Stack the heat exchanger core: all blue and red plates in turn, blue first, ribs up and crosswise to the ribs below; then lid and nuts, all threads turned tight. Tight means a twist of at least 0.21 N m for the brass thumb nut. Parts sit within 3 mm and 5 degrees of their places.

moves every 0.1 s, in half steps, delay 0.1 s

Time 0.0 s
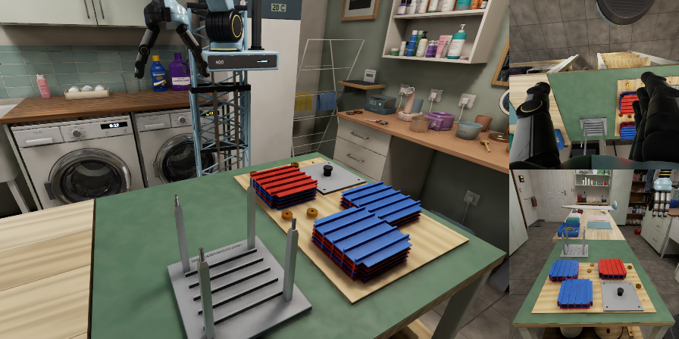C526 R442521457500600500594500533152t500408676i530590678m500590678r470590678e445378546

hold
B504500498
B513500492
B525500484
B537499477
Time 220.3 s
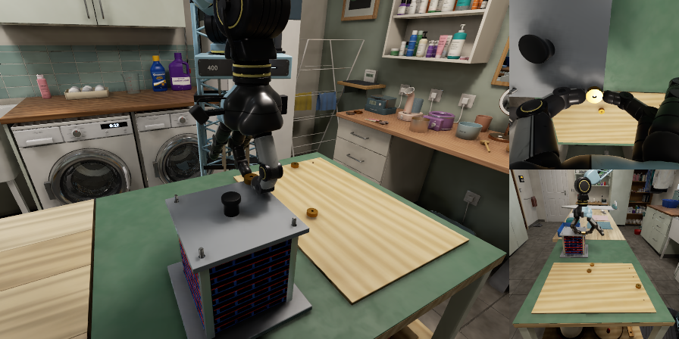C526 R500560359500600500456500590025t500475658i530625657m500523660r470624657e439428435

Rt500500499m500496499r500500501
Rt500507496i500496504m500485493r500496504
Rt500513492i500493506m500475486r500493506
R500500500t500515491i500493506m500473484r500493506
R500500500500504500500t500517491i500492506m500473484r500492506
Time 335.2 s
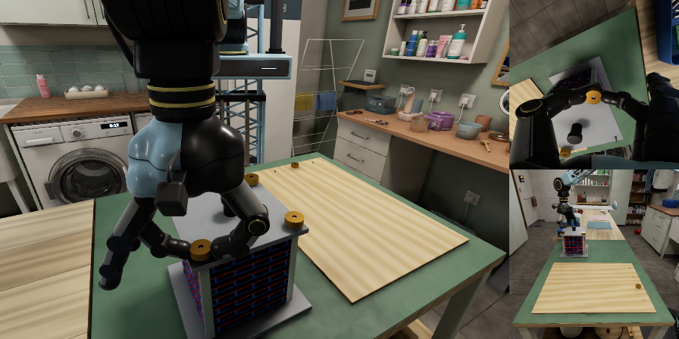C526 R484560313500600500400500506022t500475657i530598676m500521659r470596676e486447420

R500500500502558501500
R500500500500522500500
hold
R500498500
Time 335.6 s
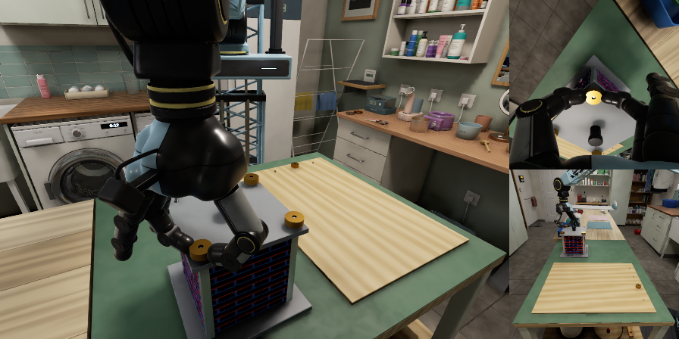C526 R484560313500600500408500540022t500476657i530598676m500521659r470595676e489448420

Rt500504498m500492497
R500500500500496500500t500502499m500497499
R500500500500490500500t500499500m500499500
R500500500500476500500m500501500
R500500500500458500500t500499500
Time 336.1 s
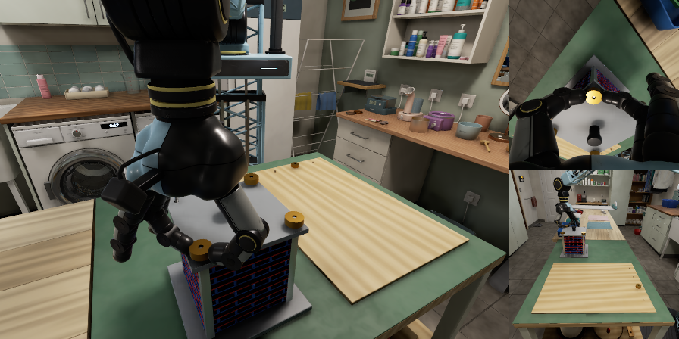C526 R484560313500600500407500536023t500475657i530598676m500521660r470595676e489448420

R500500500500438500500t500499500m500501500
R500500500500420500500t500497500m500502500
R500500500500412500500t500495500m500503499
R500500500500410500500m500503499
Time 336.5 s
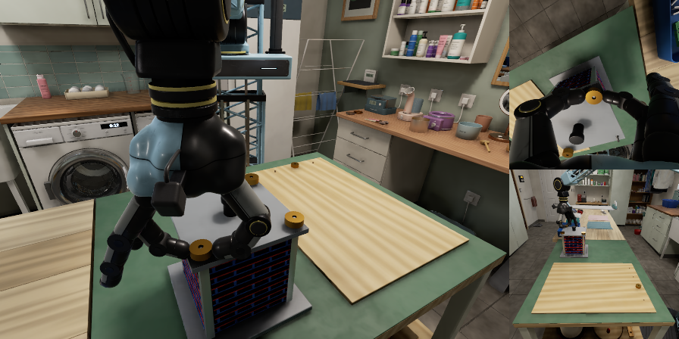C526 R484560313500600500400500492027t500473657i530598676m500523660r470595676e486447420

R500500500501410498500t500498500i500508496m500503500r500508496
R500500500501410498500i500515491r500517491
R500500500500412500500t500501501i500514491r500519488
R500498500500412500500i500511492r500516489
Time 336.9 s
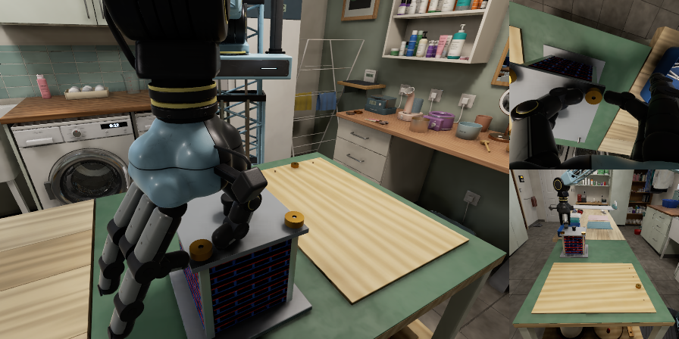C526 R484560313500600500428500431033t500470657i530605672m500527659r470603673e481447420

R502498501501410498500i500511492r500512491
R500500500501410498500i500510492m500499500r500508494
R500500500498412499500r500506495e470500497
R502500501498412499500i500504496
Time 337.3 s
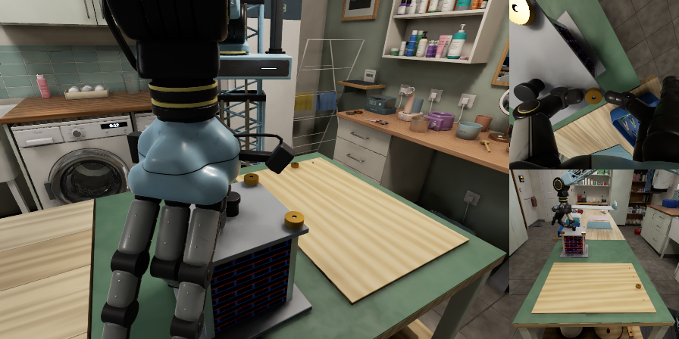C526 R484560312500600500488500401033t500471658i530620661m500527660r470620660e476448419

R499500502500410500500i500502498
R500502500500410500500r500501499
R500500500500412500500i500501499
R500500503501414498500
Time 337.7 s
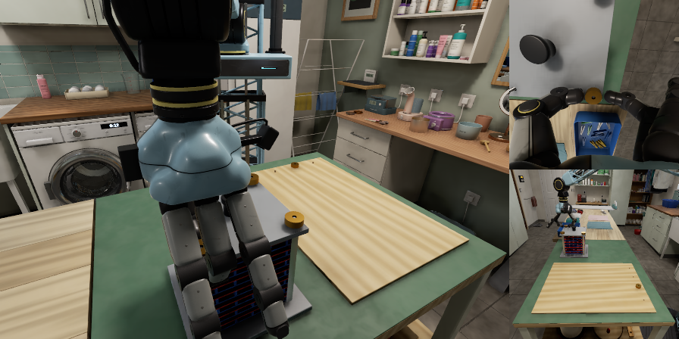C526 R484560312500600500553500415033t500471658i530624658m500527660r470624658e470448419

R499500502501414498500
R500500500500424500500
R500500500500458500500
R500500500500488500500
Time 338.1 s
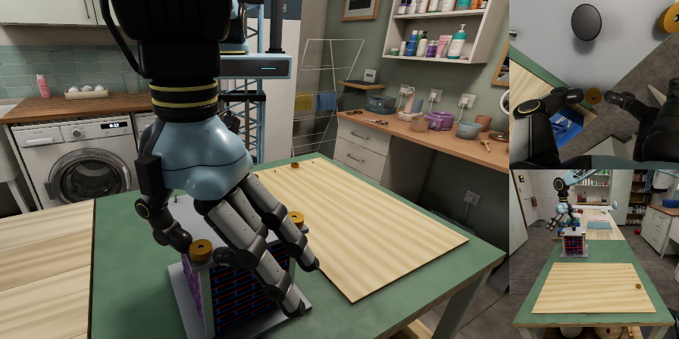C526 R484560313500600500593500463033t500471658i530624657m500527660r470624657e466449419

R500500500
Rr500501500
hold
Rt500501500
Rt500504500m500496500
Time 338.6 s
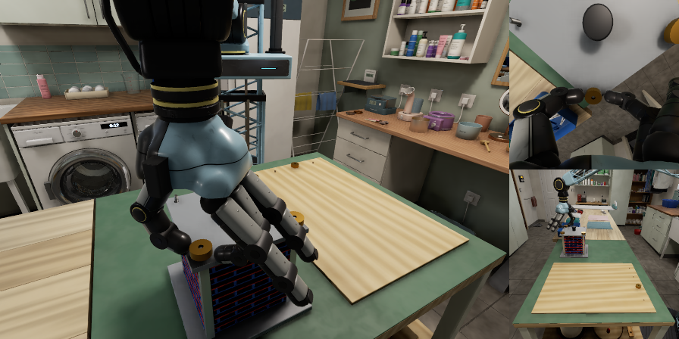C526 R484560313500600500595500468033t500471658i530624657m500527660r470625657e466449419

Rt500505500m500495500
Ri500501500m500495500
Rt500499500m500495500
Rm500495500
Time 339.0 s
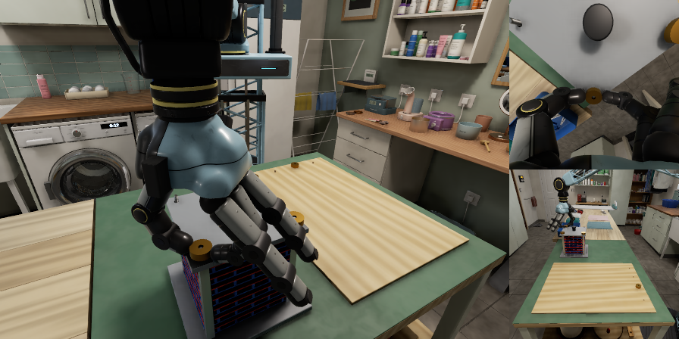C526 R484560313500600500595500468025t500474658i530625657m500522660r470625657e466449419

Rt500500499i500499501m500498499r500499501
Rt500504498i500495505m500496497r500496504
Rt500506497i500493506m500493496r500493506
R500500500500522500500i500493506r500491507
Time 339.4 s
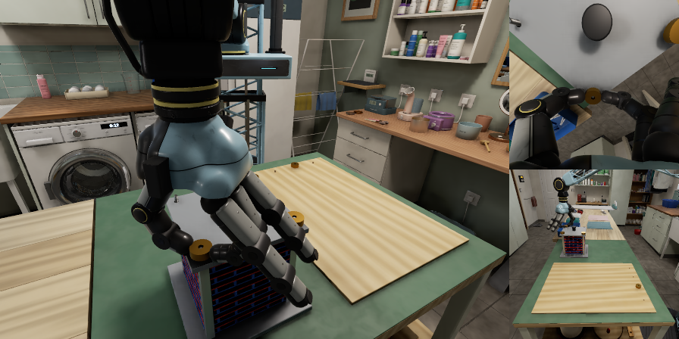C526 R485560313500600500595500468024t500474658i530624658m500521660r470624658e466449419

R500498500500554500500t500506498i500492506m500491497r500490507
R500498500500574500500i500492506r500494505
R498498499500584500500t500506498i500492506r500498501
R500498500500588500500i500492505m500491496r500501500
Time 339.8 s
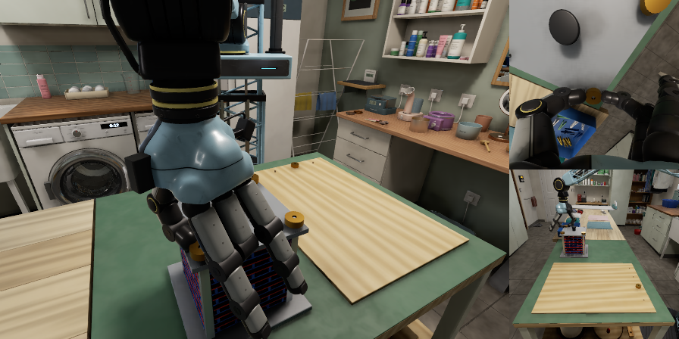C526 R484560313500600500573500432022t500475657i530613667m500520660r470608670e468449419

R500500500499588502500i500493505r500499501
R500500500499588502500i500495503r500497502
R500498500500588500500i500496502r500499501
R497500500500588500500i500499500e514498501
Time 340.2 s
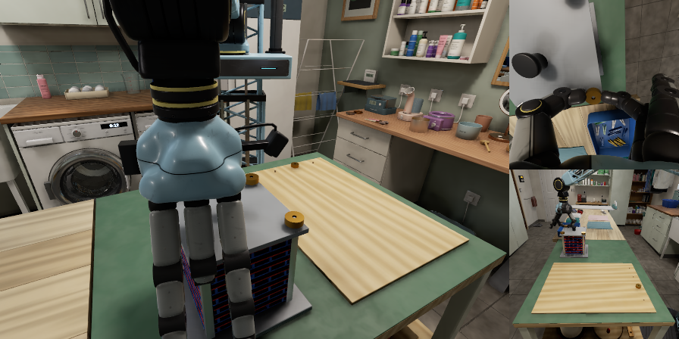C526 R484560312500600500523500403022t500475658i530606672m500520660r470608671e473447419

R499500502500588500500i500498501
R499500502500588500500i500496502
R499500502502588501500
R499498502500588500500
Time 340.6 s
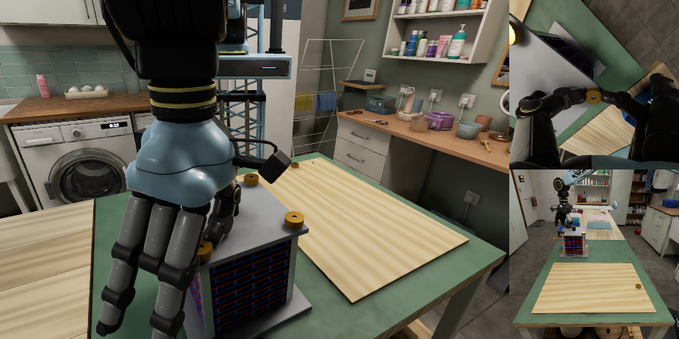C526 R484560312500600500450500413022t500475658i530601674m500520660r470606671e477447420

R499500502500588500500i500497501
R499498502500588500500
R500500500500588500500i500497501
R500500500499588502500i500497501
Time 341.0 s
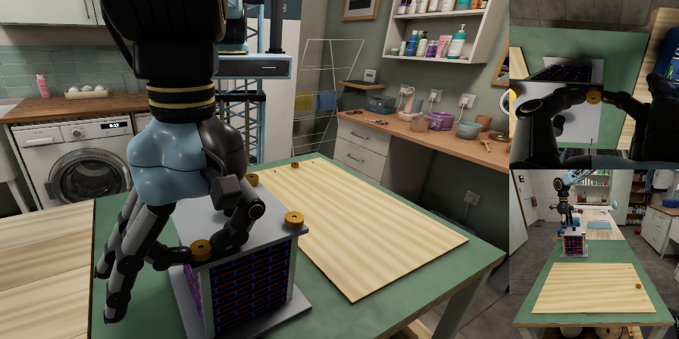C526 R484560313500600500407500463021t500475658i530597675m500520660r470606671e482447420

R500498503500588503500
R502498501502588501500
R500500500500576500500
R500498500500542500500
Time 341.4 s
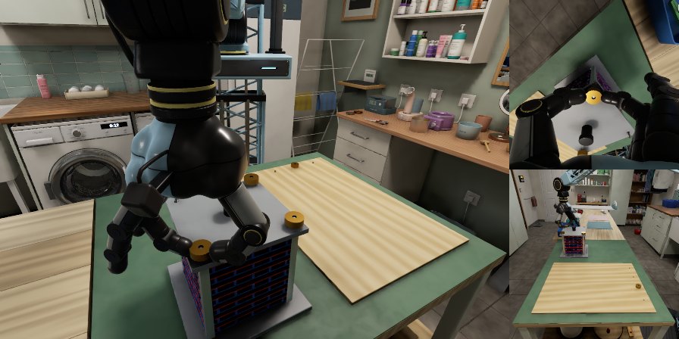C526 R484560313500600501404500528021t500475658i530595676m500520660r470606671e488448420

R500498500500512500500
hold
hold
R500500500499496502500t500504498m500494497r500501499
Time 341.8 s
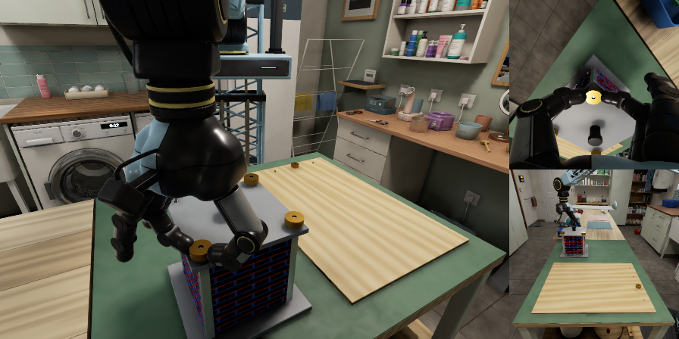C526 R484560313500600500408500539021t500475658i530595676m500520660r470606671e489448420

R500500500500488500500t500501500m500498500r500501500
R500498500500472500500t500499500m500501500r500501500
R500500500500454500500
R500500500500434500500t500499500
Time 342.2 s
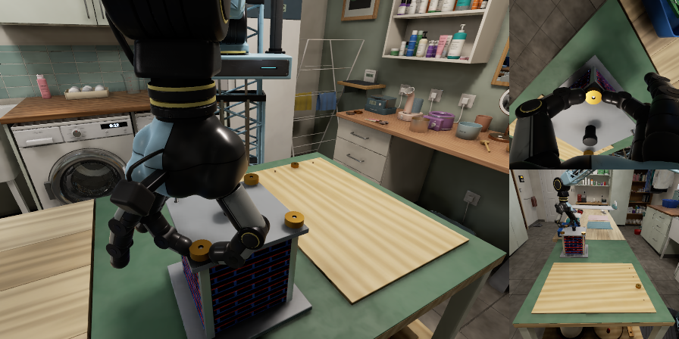C526 R484560313500600500403500525024t500474658i530595676m500522660r470607671e488448420

R500500500500418500500t500499500m500501500
R500500500501412498500t500496500m500503500
R500500500501410498500t500495500m500504500
R500500500498410499500
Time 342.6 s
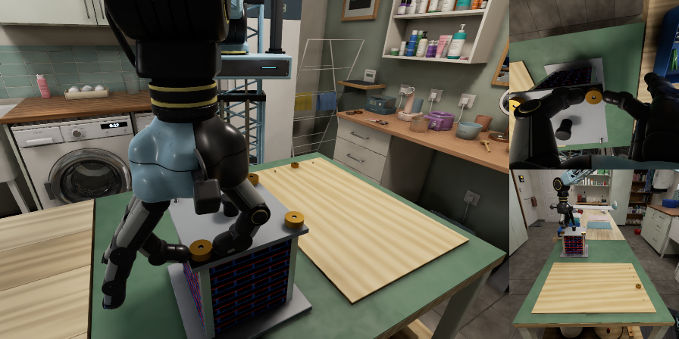C526 R484560313500600500407500464028t500472658i530595676m500524660r470605672e485448420

R500500500498410499500t500499500i500509496r500506496
R502500501500410500500i500511494r500508495
R500500500500412500500i500517490r500511492
R503500500501412498500i500513492r500507495
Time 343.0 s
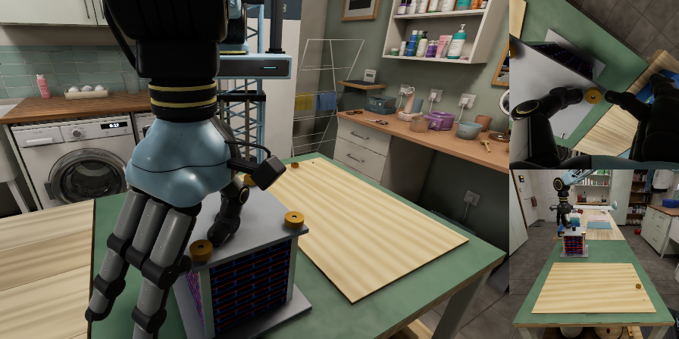C526 R484560312500600500451499413034t500470658i530603672m500528661r470610669e480447420

R502500501501410498500r500507495e468506499
R500500503500410500500m500498499
R499500502500412500500
R502500501500412500500
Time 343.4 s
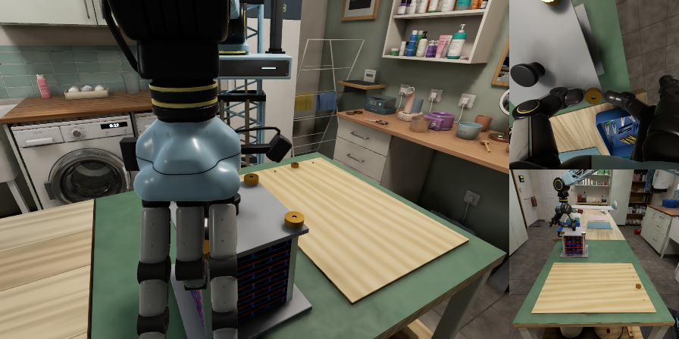C526 R484560313500600500516500401033t500470658i530614665m500527660r470616664e474447419

R500500500500410500500i500505496m500501500r500505495
R500498500500410500500i500506495
R500500500501412498500i500506495
R499500502500414500500i500505496r500507494
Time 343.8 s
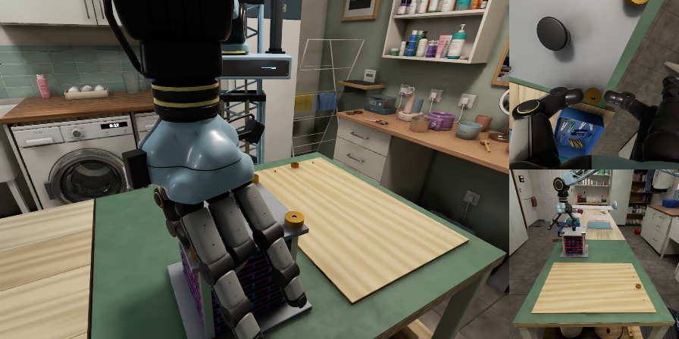C526 R485560313500600500575500434034t500470658i530619662m500527660r470616664e469448419

R500500500500432500500i500504497
R499500502500466500500m500498499r500507494
Rm500496499
Rm500495499r500505496
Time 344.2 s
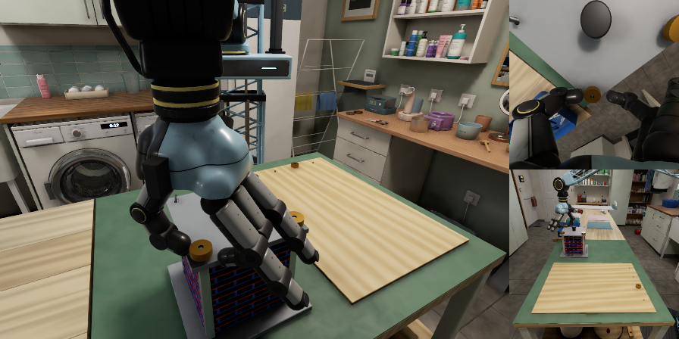C526 R485560312500600500595500469037t500470658i530624658m500531661r470620661e466450419

R499500504m500494498
Rt500503500i500501499m500498499
Rt500504500
Rm500499499
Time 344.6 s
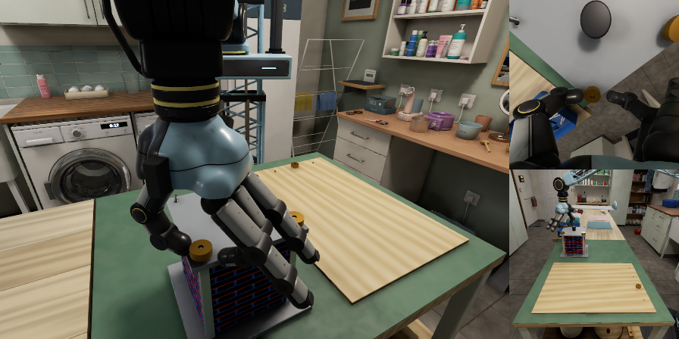C526 R485560312500600500595500468036t500471658i530624658m500531661r470624657e466450419

Rt500498500m500498499
Rt500501498i500498502m500490496r500498502
Rt500508496i500493506m500481492r500495504
Rt500514493i500493506m500471485r500493506
Rt500516492i500492506m500470483r500492506
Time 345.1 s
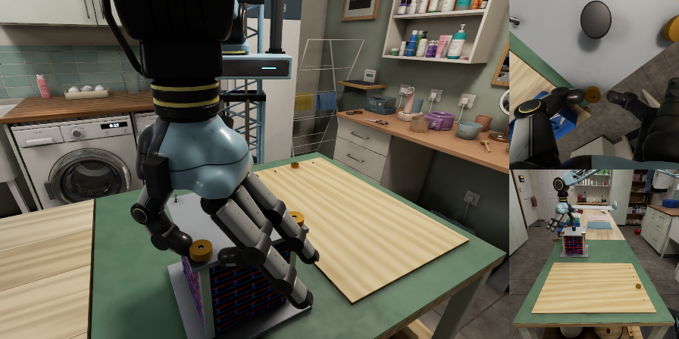C526 R485560312500600500595500468034t500473657i530622659m500530661r470623659e466450419

Ri500492506m500470483r500492506
Rt500515493i500492506m500470483r500492506
Ri500492505r500492505
Ri500492505r500492505
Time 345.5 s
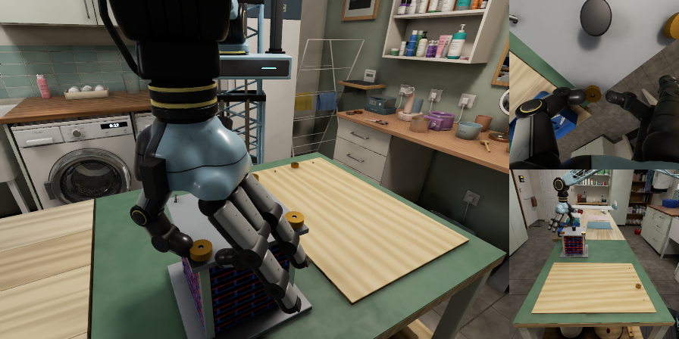C526 R484560312500600499595499467031t500475656i530612667m500529660r470613666e466450419

Ri500492505r500492505
R501500508502498501500i500492505r500492505
Ri500493504r500493504
Ri500496502
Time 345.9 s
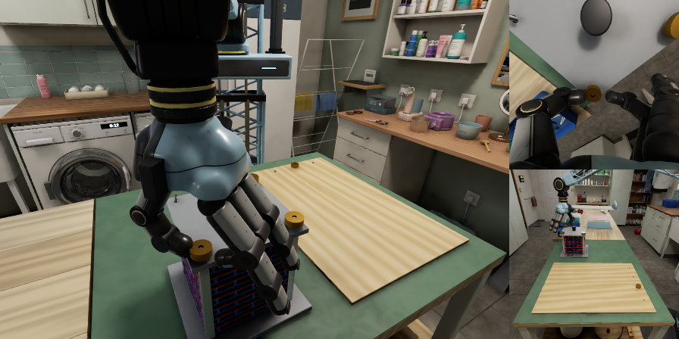C526 R484560312501600499595499468030t500475656i530603673m500529660r470603673e466450419

hold
Ri500498500r500498501
Ri500498500
Ri500497501
Rr500499500
Ri500498501r500499500
Rr500499500
Rr500498501
hold
hold
Rr500499500
hold
hold
hold
hold
hold
hold
hold
Rm500470483
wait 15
R501500508502514501500
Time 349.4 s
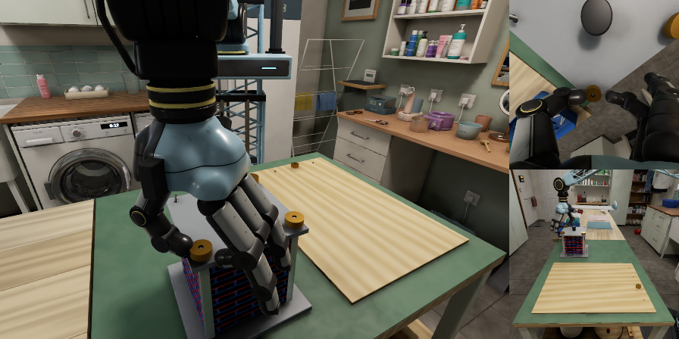C526 R484560312501600499595499468030t500475656i530595676m500529660r470594676e465450419

R501500508502542501500
R502500507502566501500t500516493m500473485
R505498506500582503500t500515493m500477489
R505496506500588503500
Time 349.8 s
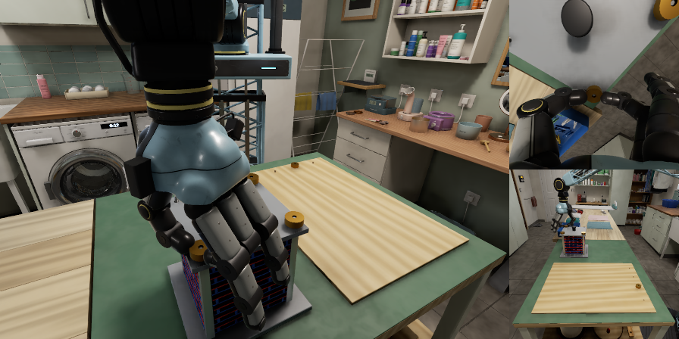C526 R484560312501600500582499443020t500477656i530595676m500520656r470594676e467450419

R506498505500588500500
R508500503500590500500t500515492
R508498503499590502500e523492500
R507498500499588502500e520496497
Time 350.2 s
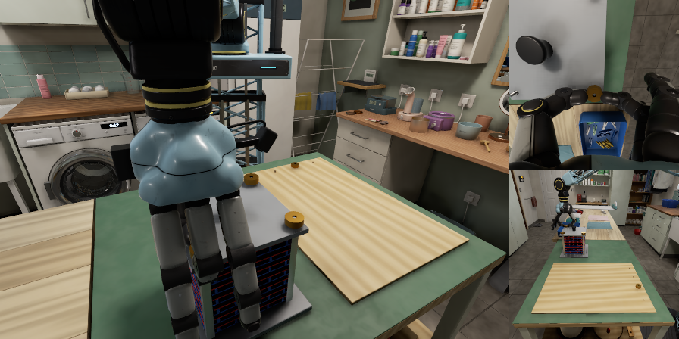C526 R483560312500600500530500405019t500478656i530595676m500520657r470594676e472448419

R508500499500572500500
R508500499500552500500
R510500497500540500500
R508500496500536500500
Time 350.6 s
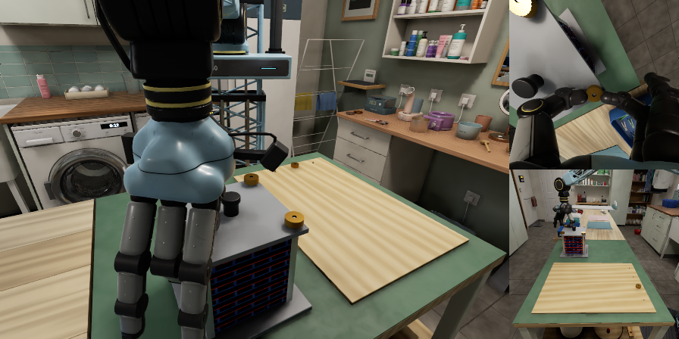C526 R483560313500600500479500402019t500478657i530595676m500520658r470594676e475447420

R508498496502536501500
R508500496502538501500
R509500494499538502500
R509498494499538502500
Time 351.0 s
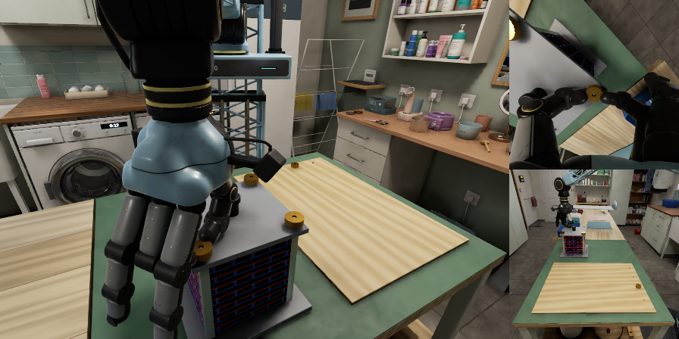C526 R483560313500600500455501411019t500477657i530595676m500520657r470594676e477447420

R509500494500530500500
R508500493500520500500
R508498493500516500500
R501502498500498500500
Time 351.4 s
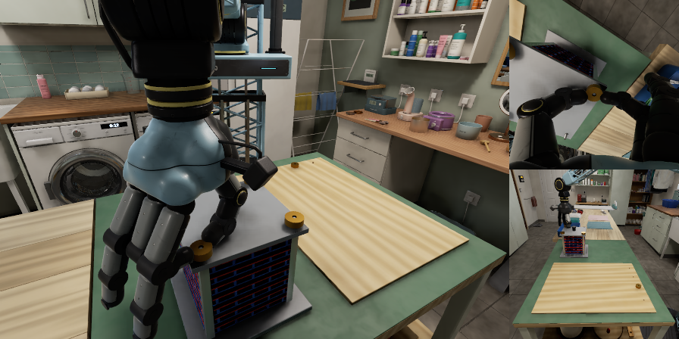C526 R483560314500600500438500421019t500478657i530595676m500520657r470594676e478446420

hold
hold
hold
hold
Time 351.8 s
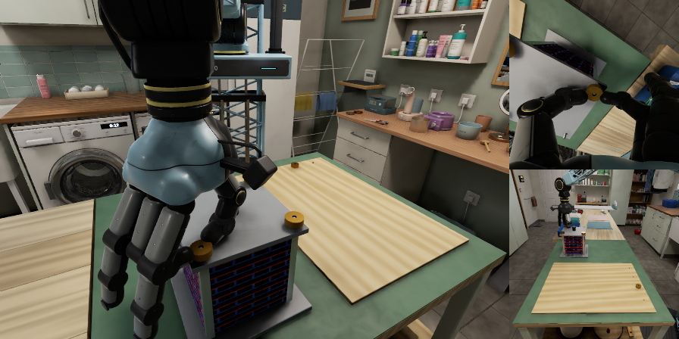C526 R483560314500600500440500420018t500478656i530595676m500520657r470594676e478446420

R504500498t500512494m500482491
R502498497t500505498m500492497
Rt500499500m500499500
Rm500499500
R501498498m500500499
R503492500t500500499m500500499
R503474500t500498499m500502499
R503454502t500493500i500509496m500506500r500509496
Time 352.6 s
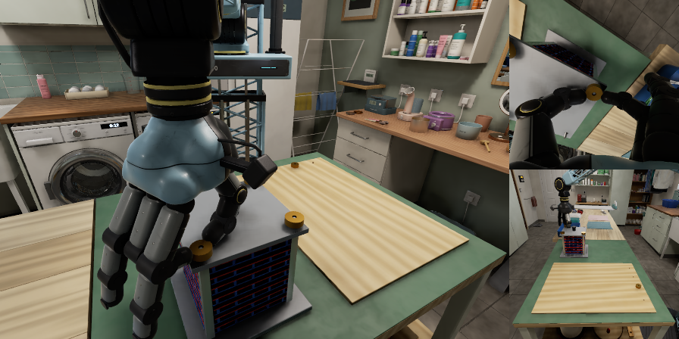C526 R483560314500600500439500421023t500476657i530595676m500522658r470594676e478445420

R512442531t500493501i500517491m500507502r500517491
R522442564i500517490r500517490
R534454588i500516489r500516489
R540474603i500514489r500514489
